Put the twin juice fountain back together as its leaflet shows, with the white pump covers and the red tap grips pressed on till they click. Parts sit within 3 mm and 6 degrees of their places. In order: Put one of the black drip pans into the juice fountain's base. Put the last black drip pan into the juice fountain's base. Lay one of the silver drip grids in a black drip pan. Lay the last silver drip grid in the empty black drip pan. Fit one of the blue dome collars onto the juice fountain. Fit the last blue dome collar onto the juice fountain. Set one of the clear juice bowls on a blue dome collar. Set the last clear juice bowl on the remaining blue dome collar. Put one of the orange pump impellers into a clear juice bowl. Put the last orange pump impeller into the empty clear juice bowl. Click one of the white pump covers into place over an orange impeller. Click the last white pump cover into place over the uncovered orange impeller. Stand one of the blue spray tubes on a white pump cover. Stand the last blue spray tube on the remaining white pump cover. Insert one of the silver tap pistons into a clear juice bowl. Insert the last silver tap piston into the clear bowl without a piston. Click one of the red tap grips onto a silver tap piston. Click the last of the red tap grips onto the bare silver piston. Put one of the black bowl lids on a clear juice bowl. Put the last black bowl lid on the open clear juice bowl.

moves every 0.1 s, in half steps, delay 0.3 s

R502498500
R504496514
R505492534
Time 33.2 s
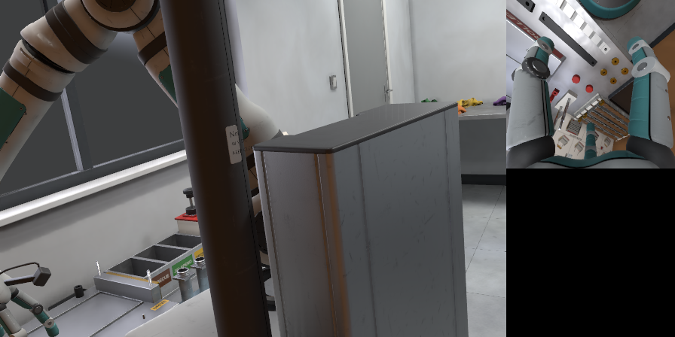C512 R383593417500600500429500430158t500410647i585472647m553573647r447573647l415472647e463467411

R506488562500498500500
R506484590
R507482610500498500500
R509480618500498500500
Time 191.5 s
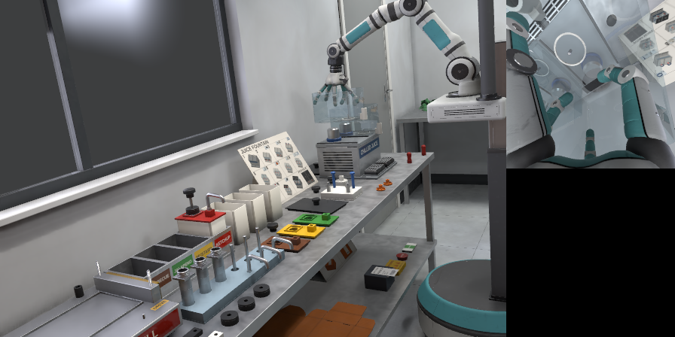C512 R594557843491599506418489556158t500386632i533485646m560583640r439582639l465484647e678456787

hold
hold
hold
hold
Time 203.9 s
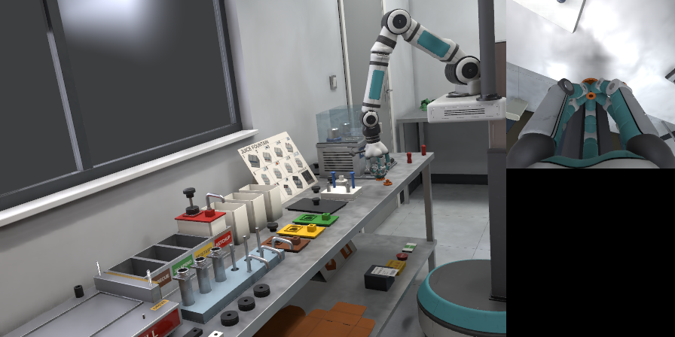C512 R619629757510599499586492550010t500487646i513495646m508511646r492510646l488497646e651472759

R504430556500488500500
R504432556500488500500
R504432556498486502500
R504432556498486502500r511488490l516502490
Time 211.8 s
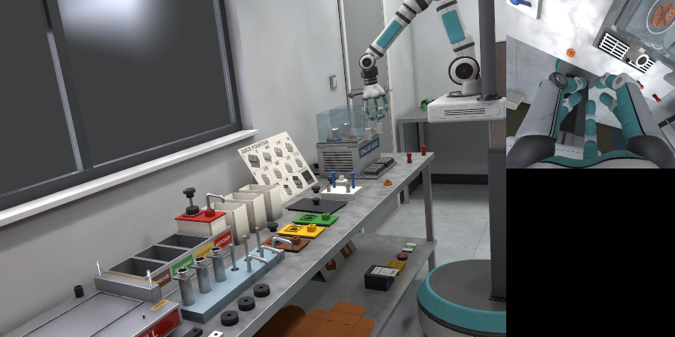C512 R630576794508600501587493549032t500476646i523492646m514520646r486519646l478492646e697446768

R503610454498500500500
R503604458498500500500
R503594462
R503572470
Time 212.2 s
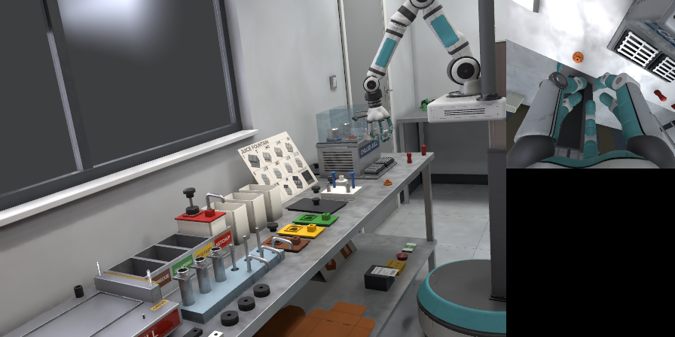C512 R631601783510600500587492549032t500476646i523492646m514520646r486519646l478492646e678452770

R503546480500500500500
R504520490
R502504498
hold
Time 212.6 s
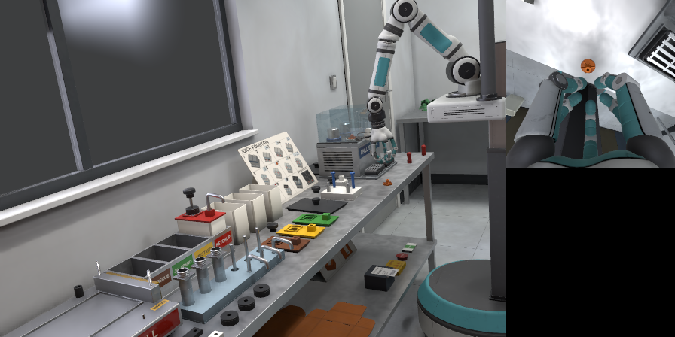C512 R631621774510599499586491549032t500476646i523492646m514520646r486519646l478492646e661464769

hold
hold
hold
hold
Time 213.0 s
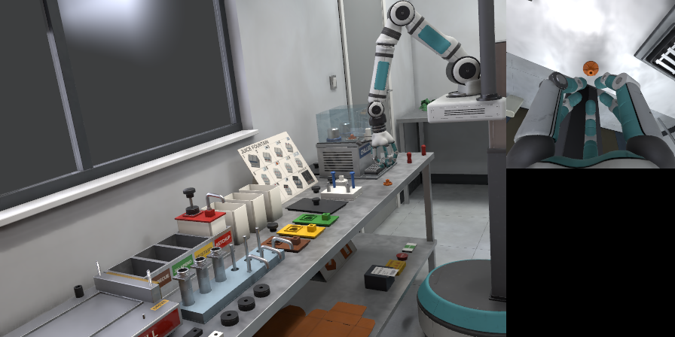C512 R631624773511599499586491549032t500476646i523492646m514520646r486519646l478492646e658466769

R504520500
R506544500
R506566500
R504574500
R502560500
R504540500
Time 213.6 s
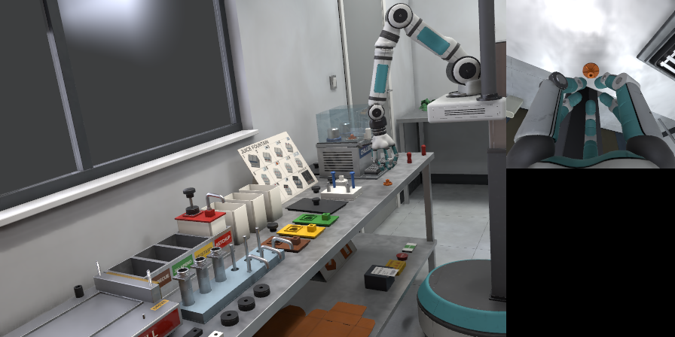C512 R631631773511599499586491549032t500476646i523492646m514520646r486519646l478492646e652472770

R504518502
hold
hold
R502498500
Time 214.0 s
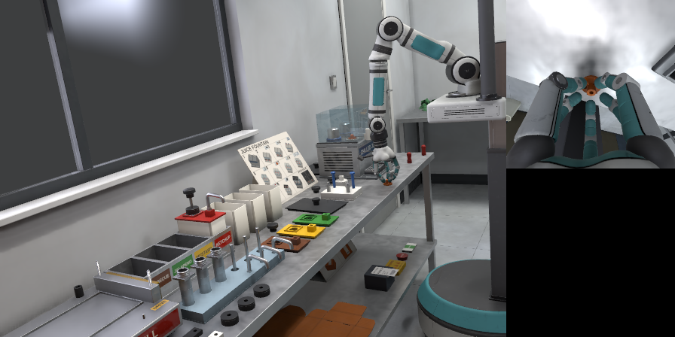C512 R631642773511599499586491549032t500476646i523492646m514520646r486519646l478492646e645480771

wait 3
R500500500
hold
R502498500
hold
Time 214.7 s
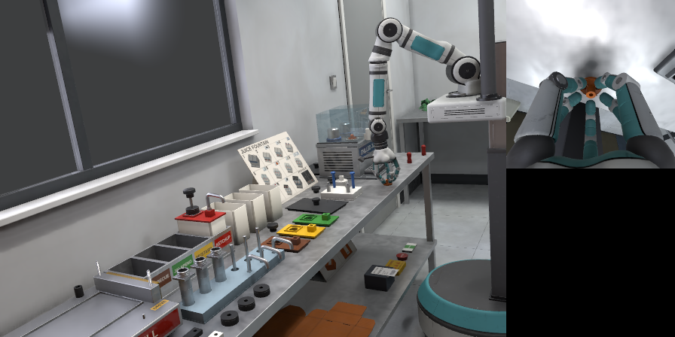C512 R632643773511599499586491549032t500476646i523492646m514520646r486519646l478492646e645481771

hold
Rt500503500i497501500m499498500r502497500l503501500
Rt500507500i494502500m497495500r504495500l506502500
Rt500510500i491503500m495492500r506492500l509503500
Rt500510500i489504500m494491500r506492500l510504500
Rt500503499i495502498m497496498r503496498l505502498
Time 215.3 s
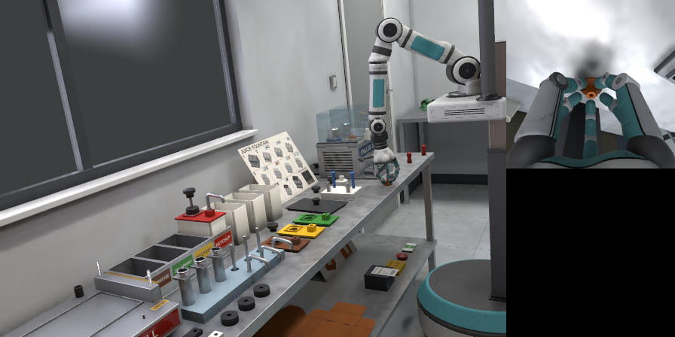C512 R631643773511599499586491549030t500477646i522493646m513519646r487518647l479493647e645481771

Rt500501500i499500500m500499500r501499500l501501500
Rt500501499i497501499m499498499r502498499l502501499
Rt500507497i490503496m495492496r506492496l509503496
Rt500511494i483506491m490487492r510486491l516505491
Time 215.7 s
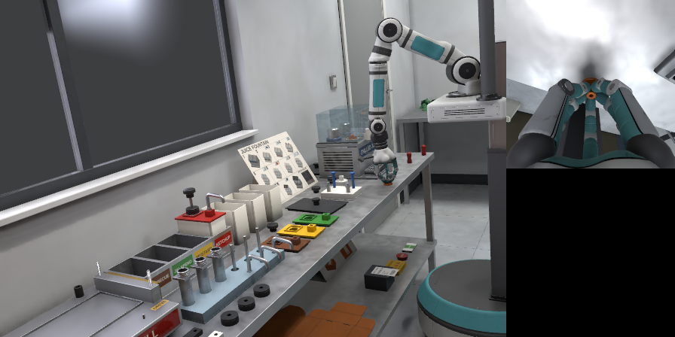C512 R631643773511599499586491549014t500486646i514495647m509512646r491512647l487496646e645481771

Rt500513493i481507488m489485489r512484488l518506489
Rl517505489
hold
hold
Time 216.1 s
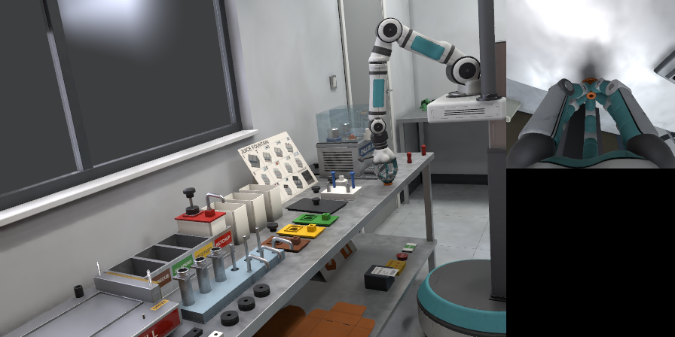C512 R631643773511599499586491549011t500487646i513495647m508511646r492510647l488497646e645481771

R502478500
R502452502
R504426508
R506408518
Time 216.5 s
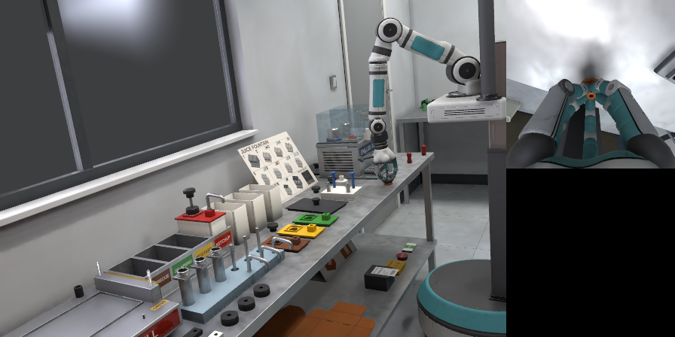C512 R632642773511599499586491549010t500488646i512495647m508511646r492510646l488497646e645481771

R513398536
R518398556
R518398564498500500500
R518398566
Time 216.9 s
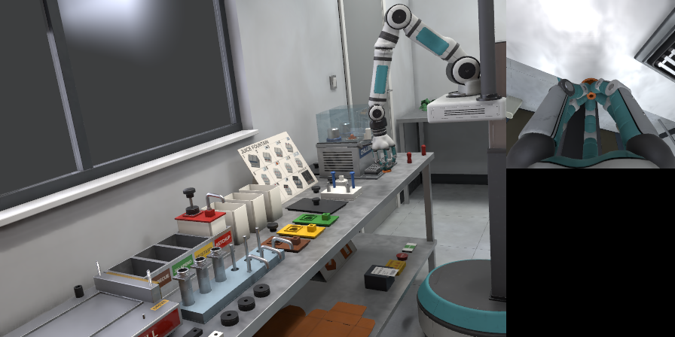C512 R632625776510599499586492550010t500488646i512495647m508511646r492510646l489497646e655468771

R520398565500500500500i483508488m489485489r513486488l517503489
R518398566
R518398566502500500500
R518398566
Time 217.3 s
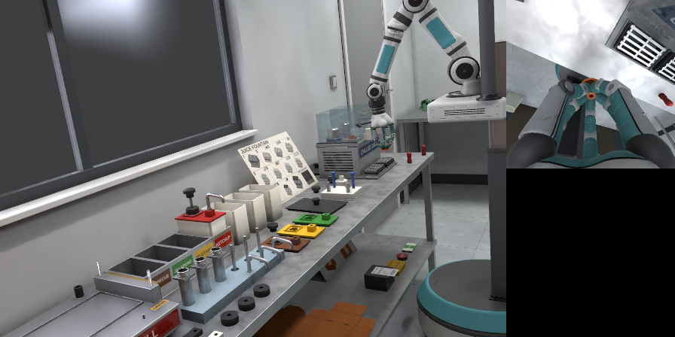C512 R636603789509600498587493550010t500488646i512495647m508511646r492510646l489497646e676454774

R518400568
R516400570
R512404576
R508410582500500500500
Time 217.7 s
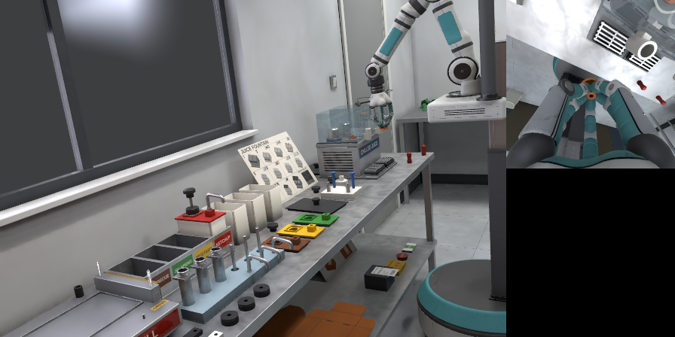C512 R639581803508600499587493549010t500488646i512495646m508511646r492510646l489497646e695446771

R503420592
R495432600
R485454606
R475474613502500500500
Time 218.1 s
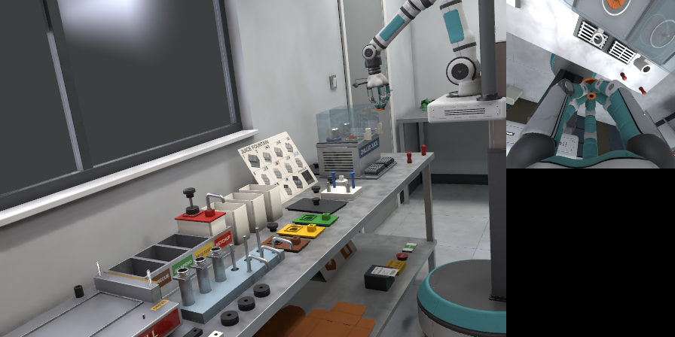C512 R641561820508600499587494549010t500488646i512495646m508511646r492510646l489497646e705444769

R467494615i483509488l516503490
R465510611
R467518599502500502500
R472522583
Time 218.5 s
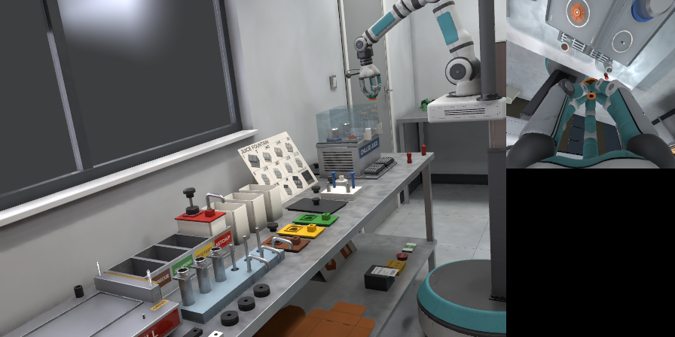C512 R637552843508600499587494549010t500488646i512495646m508511646r492510646l489497646e699446777

R482538555
R491558528
R496578510
R500590502
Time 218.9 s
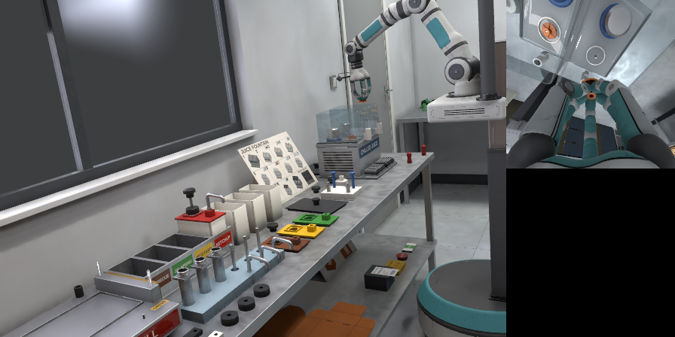C512 R630557864508600499587494549010t500488646i512495646m508511646r492510646l489497646e688454793

R502596500
R502590498
R502572498
R502548498
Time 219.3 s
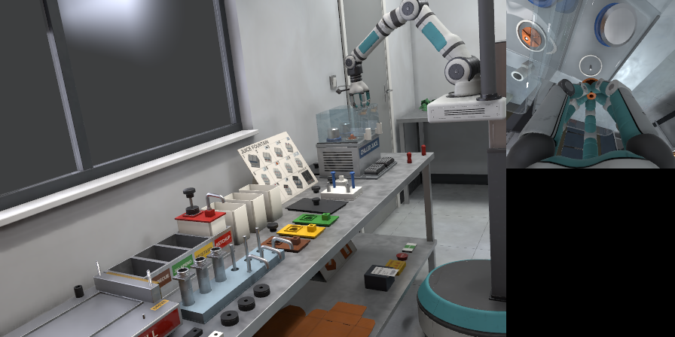C512 R629575866508600499587494549010t500488646i512495646m508511646r492510646l489497646e683460800

R502522498
Rr514487489
R502498500
hold
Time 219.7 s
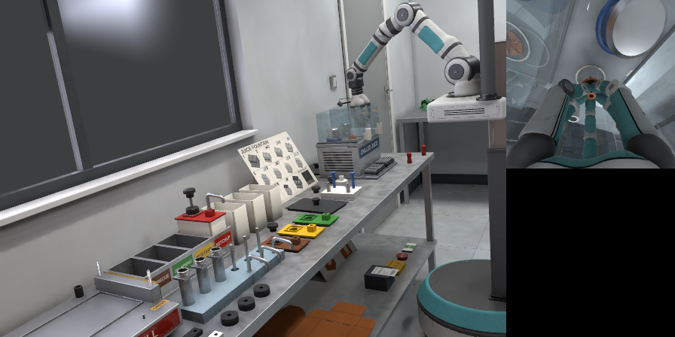C512 R629589866508600499587494549010t500488646i512495646m508511646r492510646l489497646e678465805

hold
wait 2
R506508496502500506500
R508518496506500510500
R508522496
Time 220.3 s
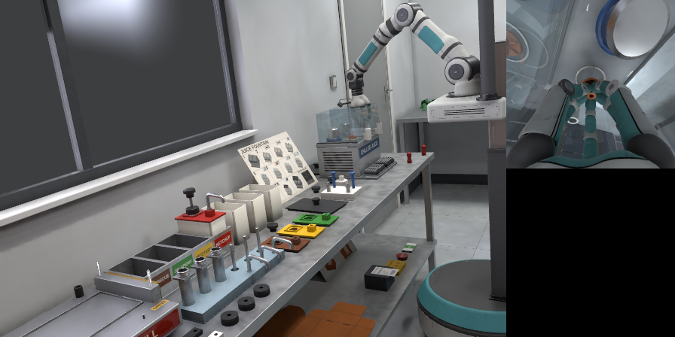C512 R629589866507600499587494549010t500488646i512495646m508511646r492510646l489497646e678465805

R504524498
R502526500
R502522500t500511494i483510488m488485488r513486488l516503491
hold
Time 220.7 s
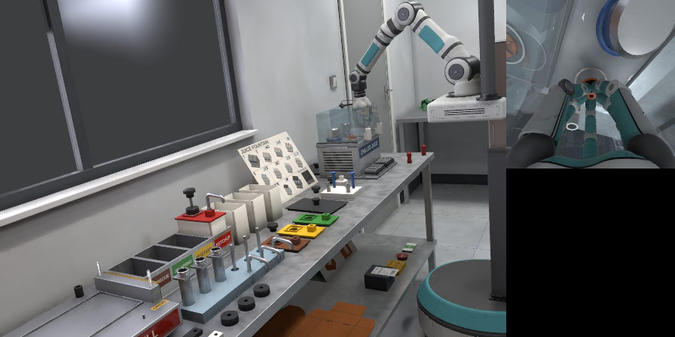C512 R629593866503600502587496549010t500488646i512495646m508511646r492510646l489497646e679465805

R504502498
hold
hold
Rt500509495i486508491m491488492r510490492l512502493
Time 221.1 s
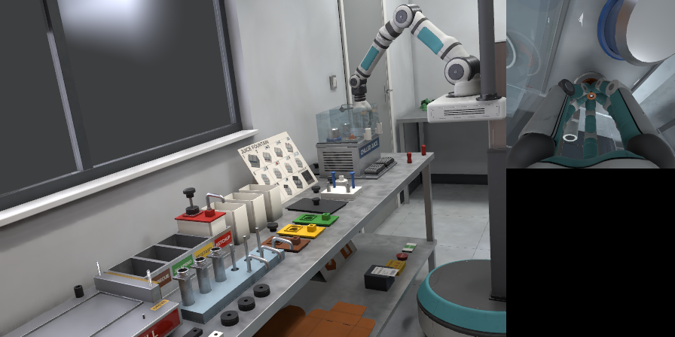C512 R629597866503600502587496549010t500488646i513495646m508511646r492510646l489497646e677467806

Rt500503499i495503498m497496498r504497498l504501498
Rt500499500i501500500m500501500r500501500l499500500
hold
Rt500499499m500501499r500501499
Ri500500499m500501499r499501499l499500499
R502500500t500497500i502499500m502502500r498502500l497499500
Rt500496500i504499499m502503500r497503500l496498500
Rr498502500l497499500
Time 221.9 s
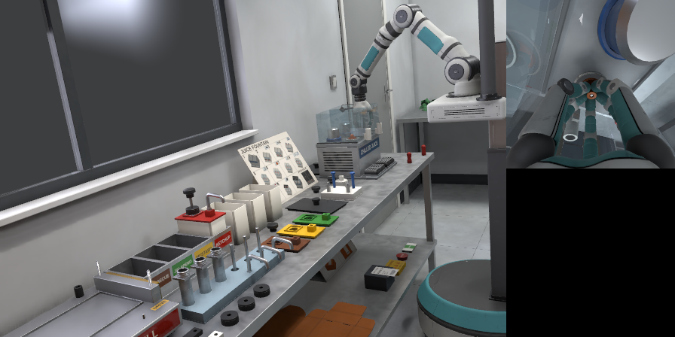C512 R629597866503600502587496549014t500486646i515495647m509513646r492512647l487496646e677467806

Ri502500500m500501500r499502500l497499500
hold
Rl498499501
hold
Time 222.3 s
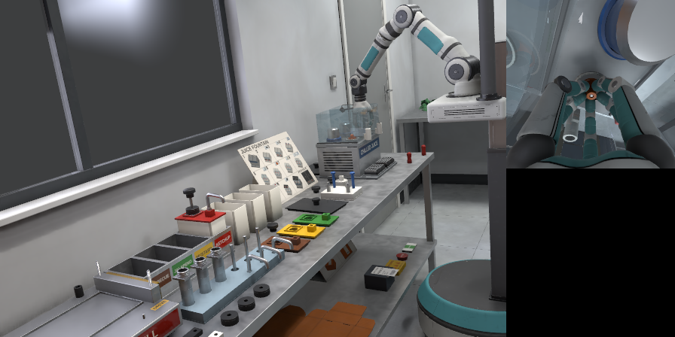C512 R629597866503600502587496549020t500482646i517494646m511515646r489514646l484495646e677467807

hold
R502476500t500495501i504499500m503503501r497504501l496499500
R502450500t500492501i507498500m505506501r496506501l493498500
R502418500i506498500r496506500
R502396498t500496500m503504500
R502384498
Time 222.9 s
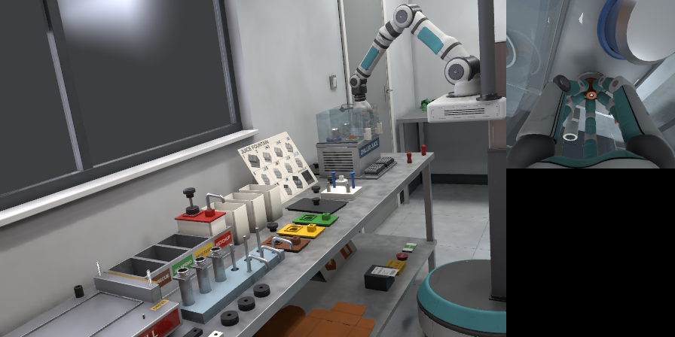C512 R629594866503600502587496549025t500479647i519493647m512516646r488516647l481494646e679465805

R500386498
R496406490500496500500
R487432474498490500500
R471456449498482500500
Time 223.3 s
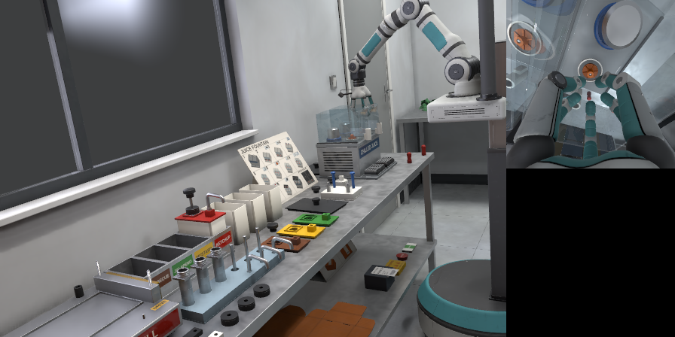C512 R629575865503600502587496549036t500474647i524492647m515521647r485521646l475492647e684458798

R456472425498472500500
R445478407498464500500
R441480398498460500500
R439480394498460500500
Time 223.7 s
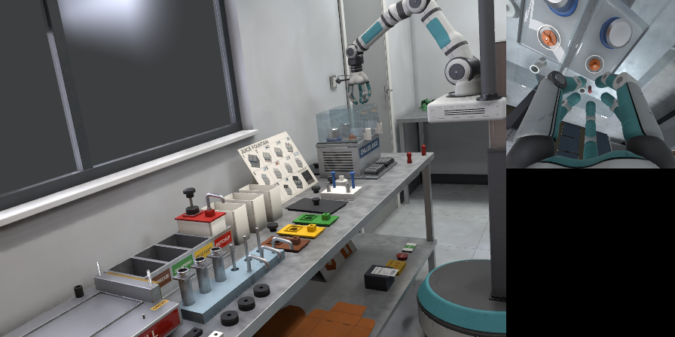C512 R624558857502600502581497558036t500474647i524492647m516521647r485521646l475492647e688453789

R439480396498460500500
R439484396498460500500
R439490396498458500500
R439506398496452500500
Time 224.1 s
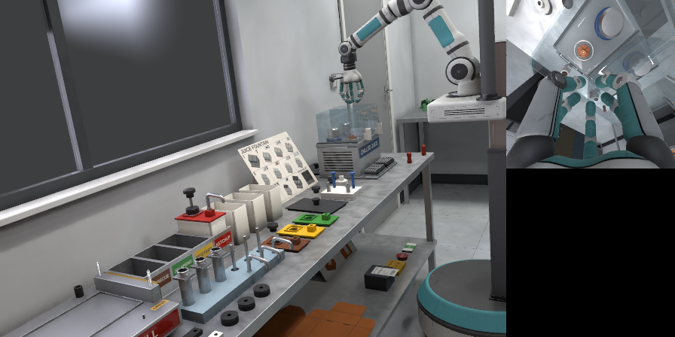C512 R613555838502600502564497577036t500474647i524492647m516521647r485521646l475492647e687451782

R441524402496450502500
R447548409496448502500
R454572421498446502500
R464592439498448502500
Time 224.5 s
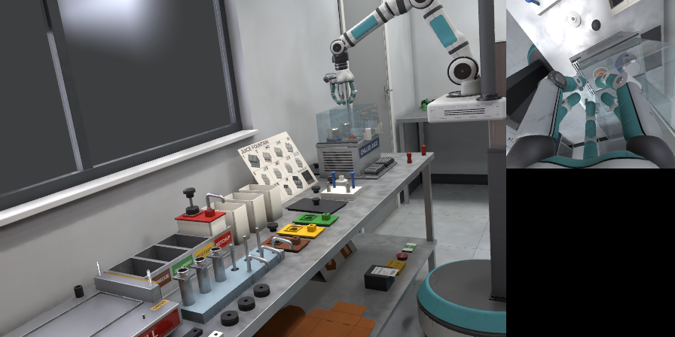C512 R599553815502600502535497594036t500474647i524492647m516521647r485521646l475492647e683451776

R475606453498450502500
R483614466498454502500
R487618476498458502500
R492620482498460502500
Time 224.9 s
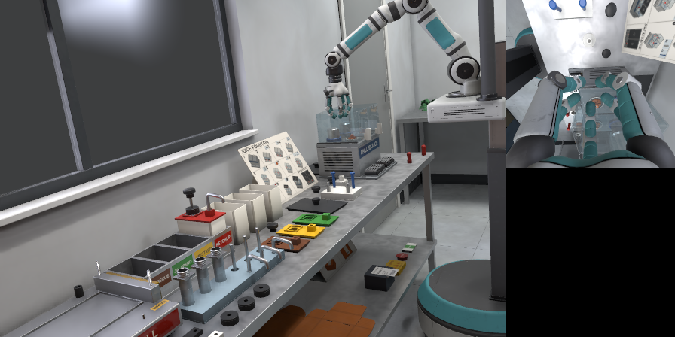C512 R587571796501600501491499600036t500474647i524492647m516521647r485521646l475492647e670458773

R494618482498460502500
R494612482500462502500
R492602484500466502500
R494578488498474502500
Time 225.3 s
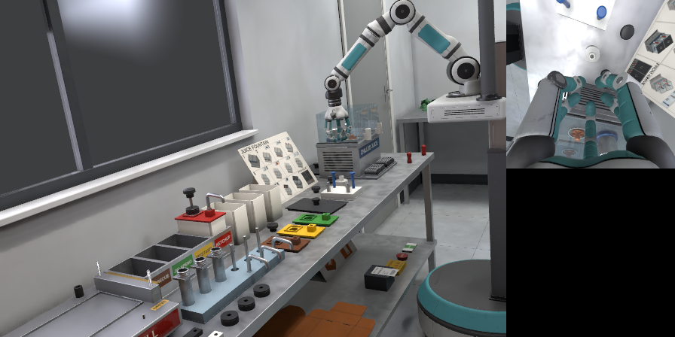C512 R584595791501600500463500593037t500474647i524492647m516521647r485521646l475492647e659465774

R498552492498482502500
R502524498
R504504500
hold
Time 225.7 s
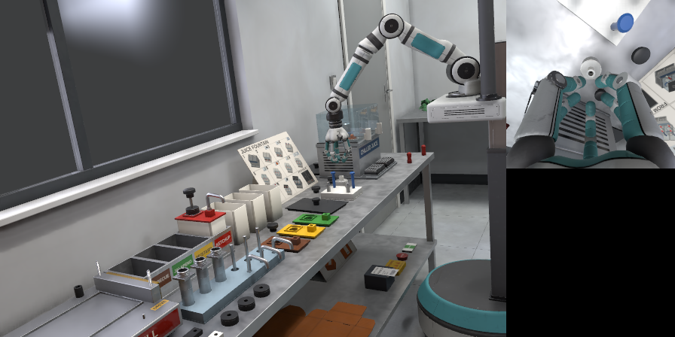C512 R582617787501600500441501581037t500474647i524492647m516521647r485521646l475492647e648477775

R502498500
hold
hold
hold
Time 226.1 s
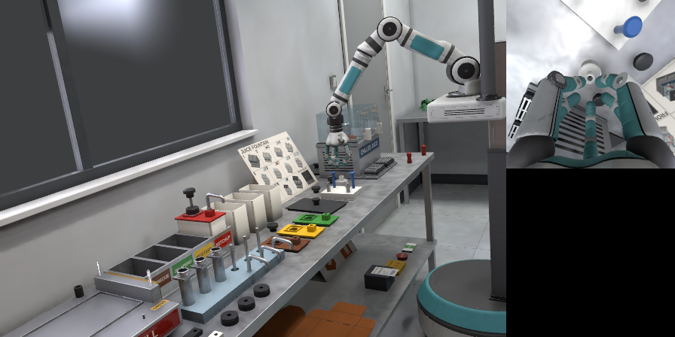C512 R582620787500600500438500578037t500474647i524492647m516521647r485521646l475492647e647479775

R504516502
R504536502
R504556500
R504562500
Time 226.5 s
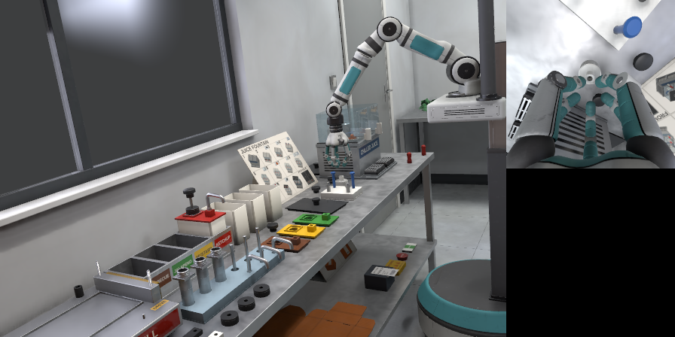C512 R582620787500600500438500579037t500474647i524492647m516521647r485521646l475492647e647479775

R504552500
R502534500
R502514500
hold
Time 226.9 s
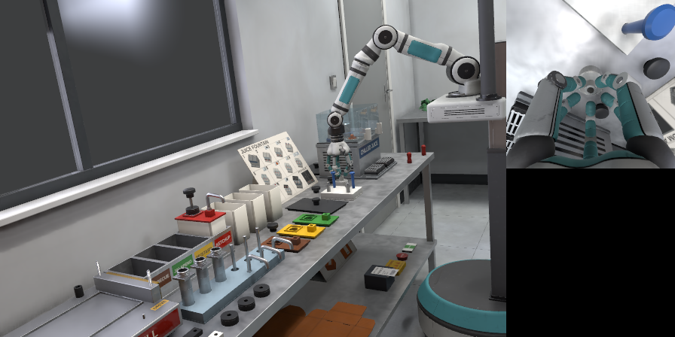C512 R582634787500600500438501579037t500474647i524492647m516521647r485521646l475492647e641489776

hold
hold
Rt500502500i498501500m499498500r501499500l502500500
Rt500506500i495502500m497496500r503496500l505502500
Rt500509500i492503500m495493500r505493500l508503500
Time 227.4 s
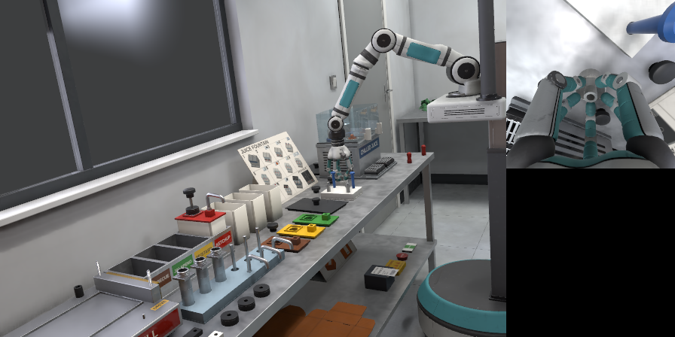C512 R582636787500600500438500579036t500474647i524492647m516521647r485521646l475492647e640490776

Rt500511500i489504500m493491500r506491500l511503500
Rt500506500i494502500m495493500r506491500l506502500
Rt500506500i494502500r503496500l506502500
Rt500506497i493502496m495494496r504494496l508502496
Rt500516490i479507486m487483486r512483486l521507486
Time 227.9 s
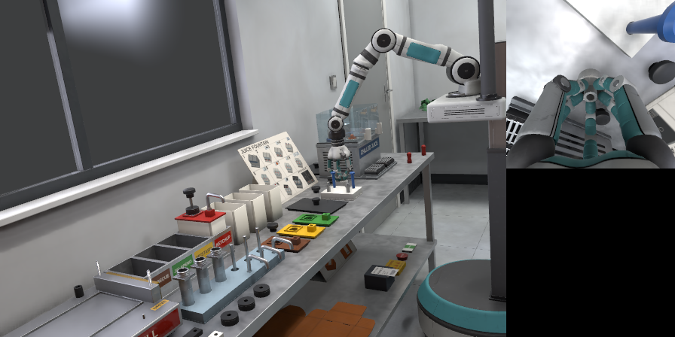C512 R582636787500600500438500579022t500482647i518494647m512516647r489516647l481494647e640490776

Rt500523484i470510476m481474476r519474476l530510476
Rt500521486i472509479m483476479r517475479l528509479
Rt500524484i470511476m481473476r519472475l532510475
Rt500524483i469511475m481472474r519471474l533510473
